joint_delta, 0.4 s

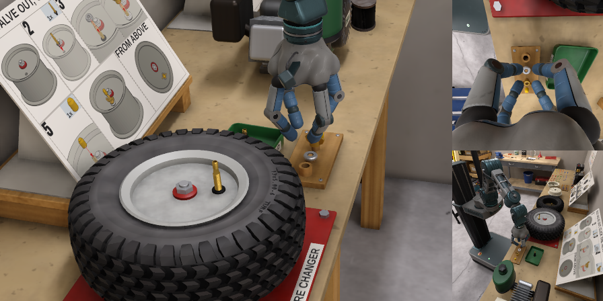R joints 18 6 28 103 0 49 15, 577 -213 91, -1 1 -100, 78 -63 -1, 31, tips 0 -25 157, 25 0 158, 0 25 157, -25 0 157. Torso joints 588. Camera 201 777 734, 39 -74 -54, -90 -43 -7

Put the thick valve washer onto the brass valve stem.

R516500532491500477463501t500500500i500500499m500500500r499500499
